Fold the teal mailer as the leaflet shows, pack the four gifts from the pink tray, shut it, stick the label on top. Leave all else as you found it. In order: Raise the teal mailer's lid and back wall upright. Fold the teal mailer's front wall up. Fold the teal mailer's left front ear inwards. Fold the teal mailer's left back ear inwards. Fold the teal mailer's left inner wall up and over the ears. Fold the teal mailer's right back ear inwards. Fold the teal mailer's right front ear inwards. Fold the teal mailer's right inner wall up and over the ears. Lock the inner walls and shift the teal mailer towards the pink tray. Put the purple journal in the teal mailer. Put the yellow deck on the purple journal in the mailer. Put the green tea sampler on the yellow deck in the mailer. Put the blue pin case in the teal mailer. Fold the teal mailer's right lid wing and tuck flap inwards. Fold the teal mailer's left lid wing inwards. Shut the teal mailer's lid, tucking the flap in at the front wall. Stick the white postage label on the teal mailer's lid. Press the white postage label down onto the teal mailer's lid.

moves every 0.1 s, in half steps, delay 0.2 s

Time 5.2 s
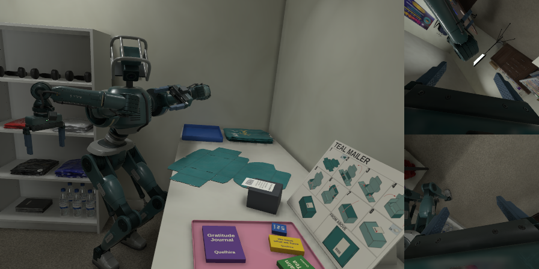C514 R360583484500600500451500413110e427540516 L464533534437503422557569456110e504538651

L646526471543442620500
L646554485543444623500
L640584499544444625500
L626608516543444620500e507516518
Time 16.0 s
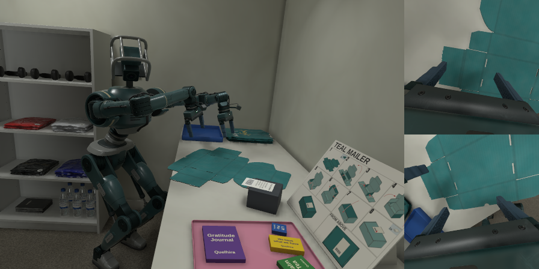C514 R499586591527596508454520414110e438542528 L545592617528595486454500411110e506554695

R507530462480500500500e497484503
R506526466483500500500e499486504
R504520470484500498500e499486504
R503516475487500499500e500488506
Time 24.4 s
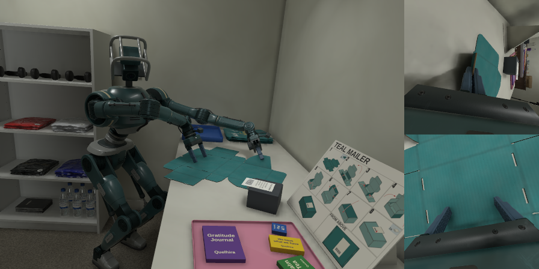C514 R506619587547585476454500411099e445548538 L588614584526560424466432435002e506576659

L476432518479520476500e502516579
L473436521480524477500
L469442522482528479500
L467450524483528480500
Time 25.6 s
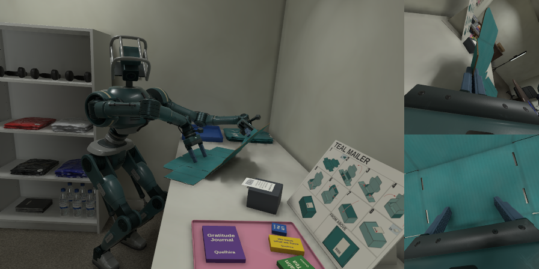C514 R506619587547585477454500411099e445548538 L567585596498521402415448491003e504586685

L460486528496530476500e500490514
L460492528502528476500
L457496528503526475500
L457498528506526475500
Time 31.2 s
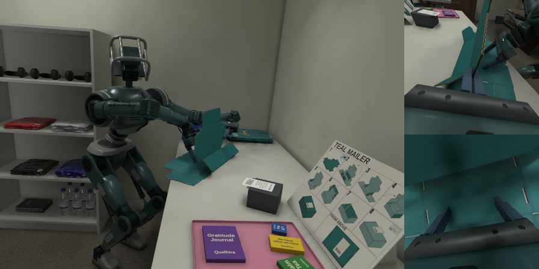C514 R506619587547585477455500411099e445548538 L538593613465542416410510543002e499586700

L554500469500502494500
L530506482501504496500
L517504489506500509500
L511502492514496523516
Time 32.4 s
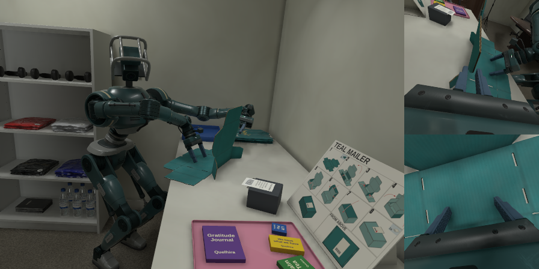C514 R506619587547585477455500411099e445548538 L556584613463547420407485534018e508573684

R514472463510498524500 L419512535533508482500e475504586
R517482455514496531500 L411516529531508480500
R520496446515496535500 L409528519531508480500
R522498445515496535500 L409534508531508480500
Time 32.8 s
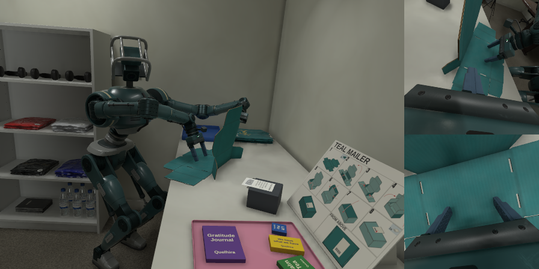C514 R508615582534592482456499410096e443547534 L543585621467566433407487533000e503574701

R523498446515496535500 L408538495533510482500
R522500451515496533500 L405544487533510482500
R514518466511496523500 L407548482530508482500
R506536480506498511500 L405550481530508482500
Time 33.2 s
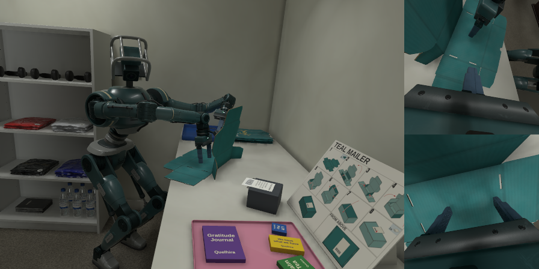C514 R513615570509599494459498409096e444552535 L524592622474584452407492536000e500574707

R503538492 L408550478530508482500
R501530496 L408548475528508483500
R500526500 L407548477528508483500
R499534499 L411550475527506485500
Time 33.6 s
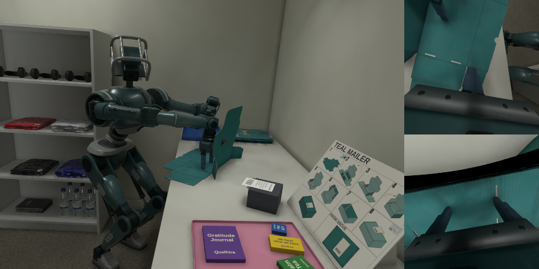C514 R514620566501600498460499408095e445556537 L503602617485595474408497540000e503576700

R499536499 L412552474526506486500e518512412
L418552474523506486500e518494412
L442554481517504492500e509500435
L469554488510502496500e500514463
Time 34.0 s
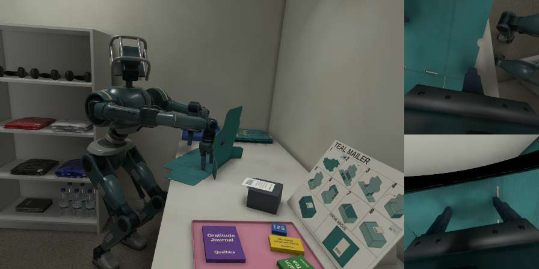C514 R514620566502600499460500408095e445557536 L483613612496600493410499544000e507577683

L490544496
L499528499
L503514500
hold
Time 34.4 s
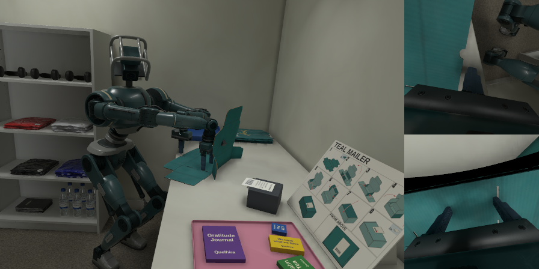C514 R514621566502600499460500408095e445557536 L477622610500600500411500545000e507580678

hold
L514506494
L526502489
L531500486500500500500
L524498487
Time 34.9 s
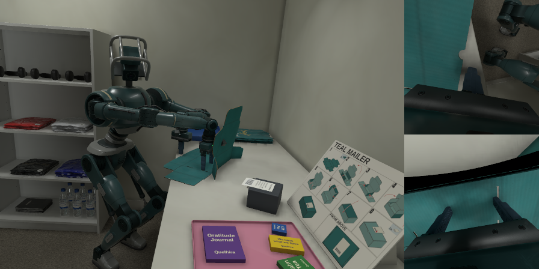C514 R514620566503600499460500408095e445557536 L478622609499600500411500545000e507580678

L517490492
L517478492
R497536500 L516468490
L520462489e509464494
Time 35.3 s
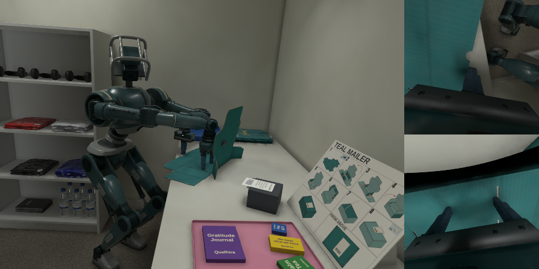C514 R515620566503600499460500408095e445557536 L481621608499600501411498546000e507578677

L524458487e511452500
L531456486e508458500
L545458492493500496500e504472516
L561462496489498494500e503476534
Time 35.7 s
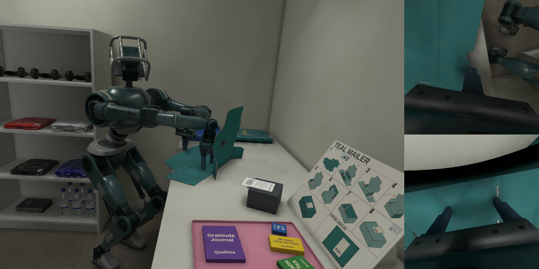C514 R515620566503600499460500408095e445557537 L483613607499600501411498546000e509571676

L575470496480496489500e498482544
L584478491476496481500
L585496481476496479500
L581512471479496479500
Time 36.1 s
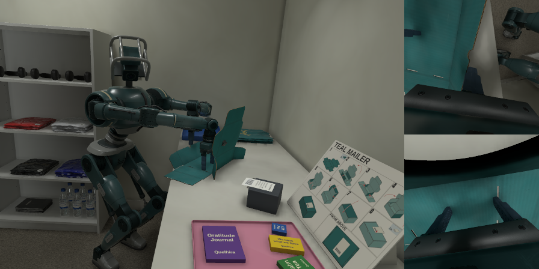C514 R515620566503600499459501409095e445557537 L494605606504599490411508545000e508567684

L572532468480496480500
L562548472483496483500e491538511
L545552480487496490500e491538511
L530550487489498494500
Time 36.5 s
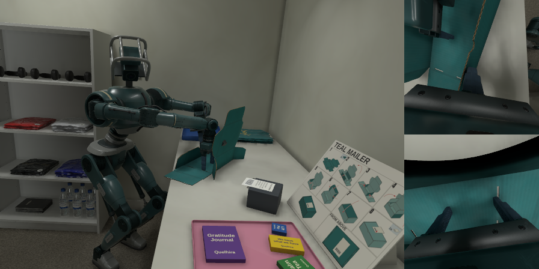C514 R515620566503600499459500409095e445557537 L510608600518595475413527540000e507572687

L518548493493498499500
L514550494497498503500
L511550497
hold
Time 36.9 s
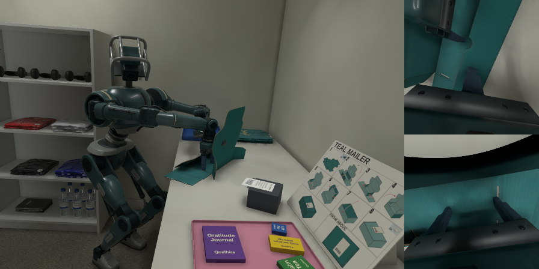C514 R515620566504600499459500409095e445557537 L514614598524592468414535537000e506575689

hold
hold
hold
hold
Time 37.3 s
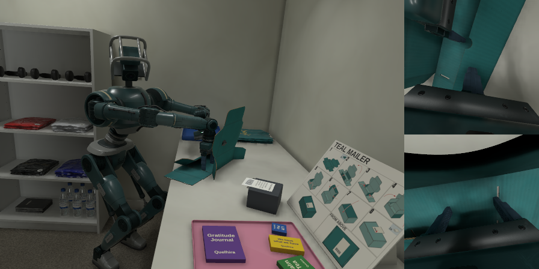C514 R515620566504600499459500409095e445557537 L515615597524591467414536536000e506576689

L504536501
hold
hold
hold
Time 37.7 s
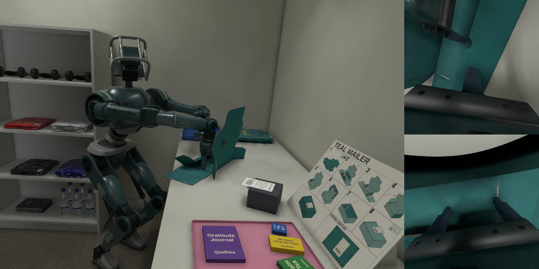C514 R515620566504600499459500409095e445557537 L515616597524591467414536536000e506576689

hold
hold
hold
hold
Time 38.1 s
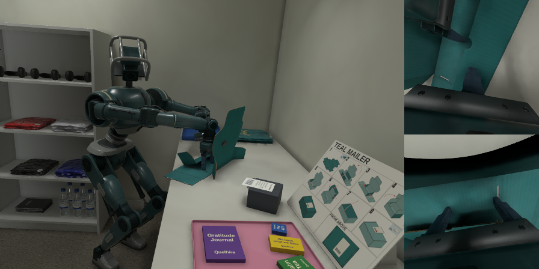C514 R515620566503600499459500409095e445557537 L516617597524591467414535536000e506576689

hold
L498482516506506506500
L494444528507508507500
L479434544501498510500
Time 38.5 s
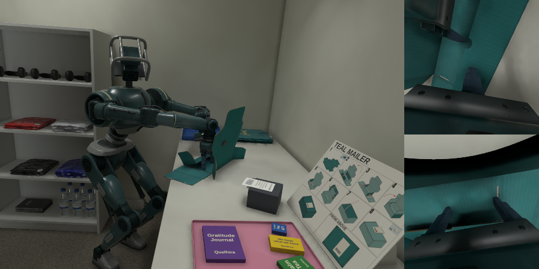C514 R515620566503600499459500409095e445557537 L516617597523592468414535537000e506576690

L459456555496484516500
L454484559491474517500
L461504555487472518500
L471516551486472520500
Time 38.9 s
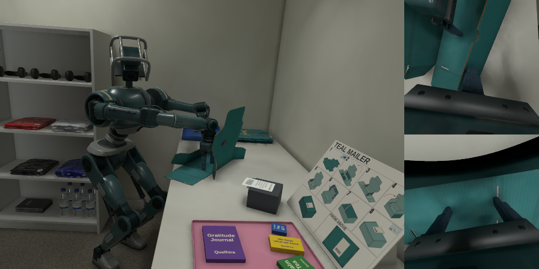C514 R515620566503600499459500409095e445557537 L509605607517593468410528532000e504572700

L478524552486472520500
L495536555486472520500
L512548561486472520500
L525548557487474521500
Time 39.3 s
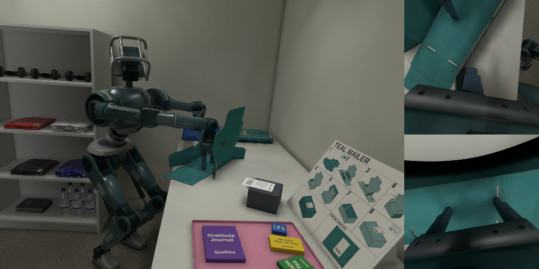C514 R515620566503600499459500409095e445557537 L503609619512591461402517510000e495572716

L536542548490474521500
L558526530500476523500
L571512512508478526500e521504476
L571502486513480527500
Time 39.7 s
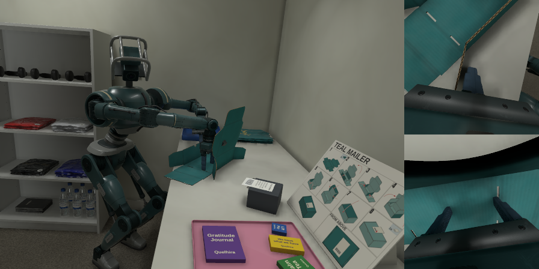C514 R515620566503600499459500409095e445557537 L509618630507589455401502489000e487570727

L562502469514480528500
L548502452514480528500
L534502441514480526500
L516502428514478526500
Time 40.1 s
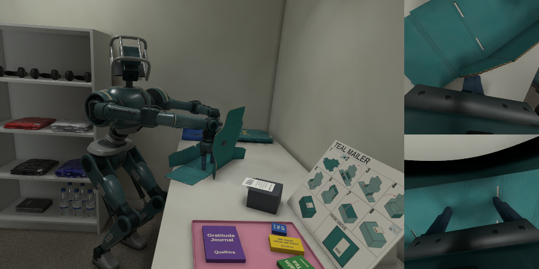C514 R515620566503600499459500409095e445557537 L523618627494593463405484473000e497573713

L496502422514478526500
L474502428514476523500
L452502437513476518500
L432502457511476517500
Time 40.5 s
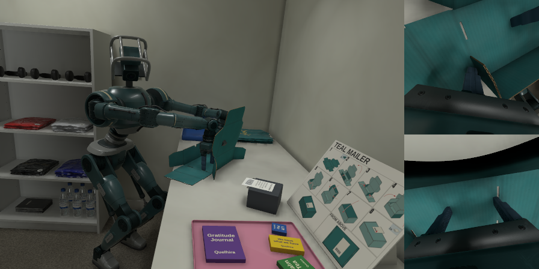C514 R515620566503600499459500409095e445557537 L524618612481594471415470456000e505576694

L431502478508476514500
L483500497507470510500e500494506
L542498509504466504500
L569494524501464501500
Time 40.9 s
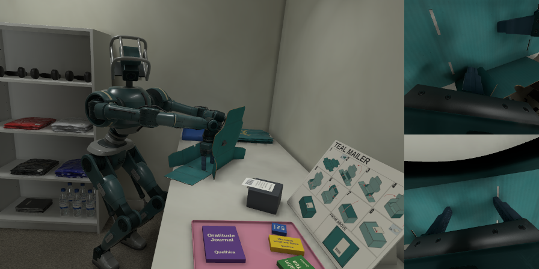C514 R515620566503600499459500409095e445557537 L511618604476594474428465440000e505577690

L563494539500466500500
L558496544496468499500
L559498540490472499500
L571500529479480498500
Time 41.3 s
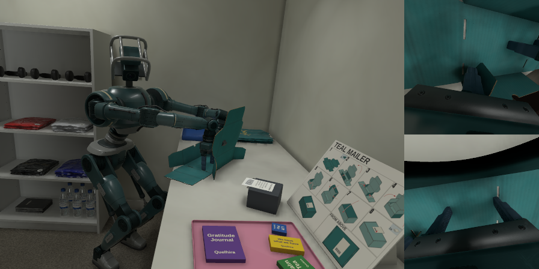C514 R515620566503600499459500409095e445557537 L524616611483594470447465423000e504575697

L579502517470486498500
L583504510467488498500
L585504509467488498500
L583506508466488497500
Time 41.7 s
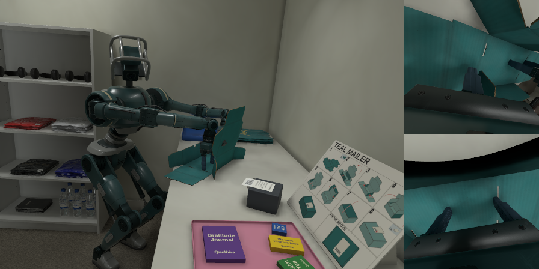C514 R515620566503600499459500409095e445557537 L539616617489587452458452423000e501577703

L581506505469490497500
L584506491476492498500
L584506474484494498500e522504436
L578506454493496499500e529492410
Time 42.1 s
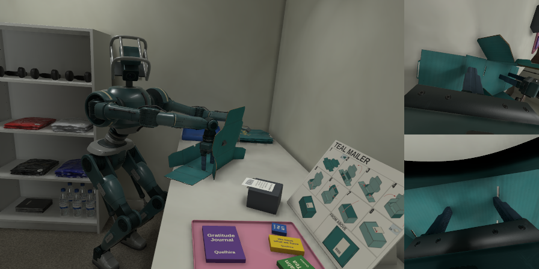C514 R515620566503600499459500409095e445557537 L557616619495574433462436433000e501581700

L570506440e529482387
L543508427500500500500
L515510429
L485510470
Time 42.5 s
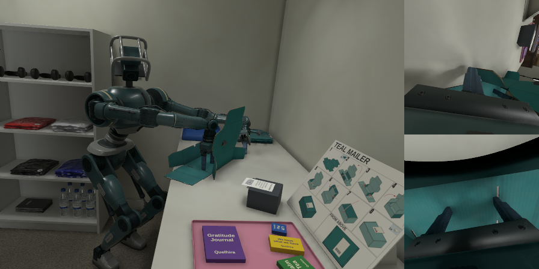C514 R515620566503600499459500409095e445557537 L572617608497570428464432436000e507578678

L460506520
L445506546
L429506539
L418502522506502500500e474500590
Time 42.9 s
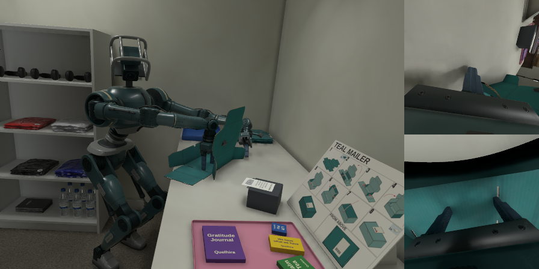C514 R515620566503600499459500409095e445557537 L568618606498570428464433436000e505581688

L414492509510502496500
L417486490517504494500
L425480470521504493500
L437478453524504490500
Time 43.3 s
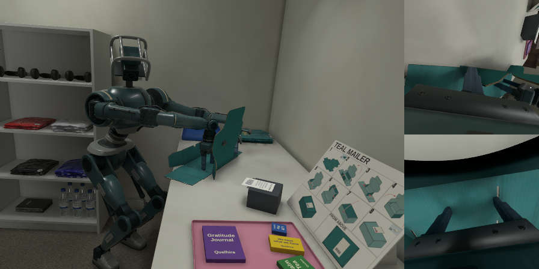C514 R515620566503600499459500409095e445557537 L552617613500573432462437432000e500580704

L449484446524502490500
L468490436518500490500
L483496429516500490500
L503500424511500494500
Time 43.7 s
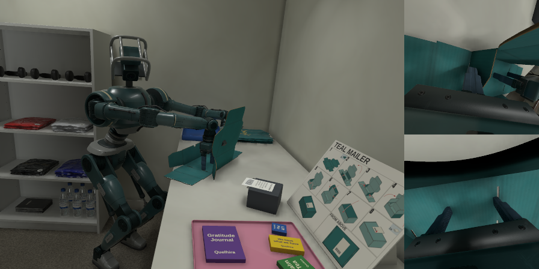C514 R515620566503600499459500409095e445557537 L539612602504584445456452424000e504577697

L519502425510502499500
L519504451
hold
hold
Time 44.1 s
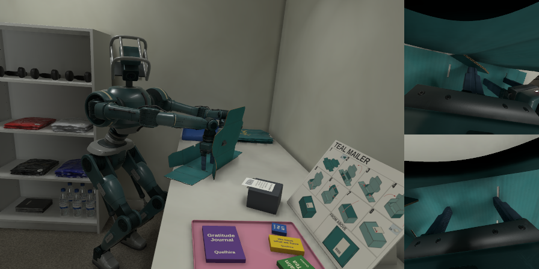C514 R515620566503600499459500409095e445557537 L540612587507588453454461420000e507576680

L510504499
L507504501
L497502528501500501500
L485500562506502503500e494490557
L494498582508504506500e493484564
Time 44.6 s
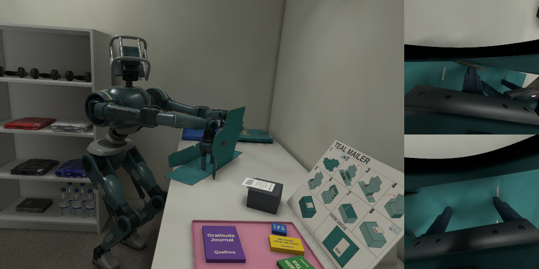C514 R515620566503600499459500409095e445557537 L540611587507588453454461420000e507575682

L515498584513504507500
L529504586517504506500
L535508592521504504500
L536512596525502503500
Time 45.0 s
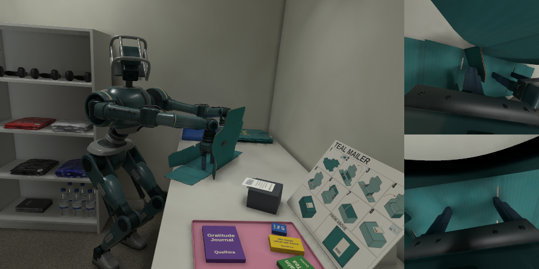C514 R515620566503600499459500409095e445557537 L540611604502592460453465419000e506572693

L538516598527502502500
L538518598528502500500
L538518598528502500500
L538518598528504500500
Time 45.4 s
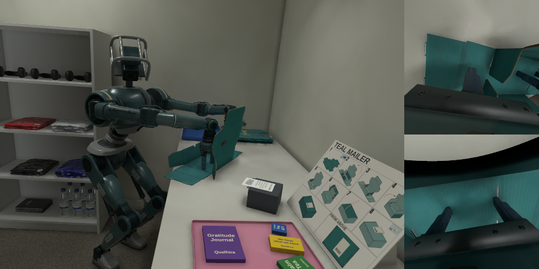C514 R515620566503600499459500409095e445557537 L547613625500597477452480415000e504570699

L535520595528504500500e496488516
L526530569521502502500e496490513
L515542538511500500500e499506504
L507540513e499512501
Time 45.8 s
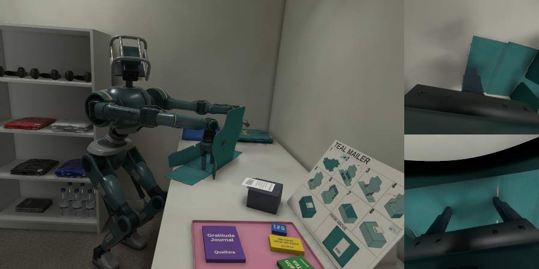C514 R515620566503600499459500409095e445557537 L554616646500600497450497413000e503568702

L503530503
L501516499501500501500
hold
hold
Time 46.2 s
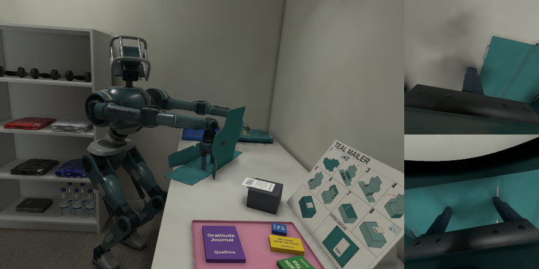C514 R515620566503600499459500409095e445557537 L555622649500600499450499413000e503569702

L497508489
L494506480
L490506473
L492506474
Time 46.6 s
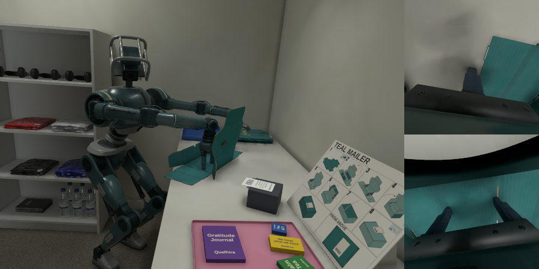C514 R515620566503600499459500409095e445557537 L555622648500600500451500413000e503569702

L494496483
L496486484
L494476483
L493472482
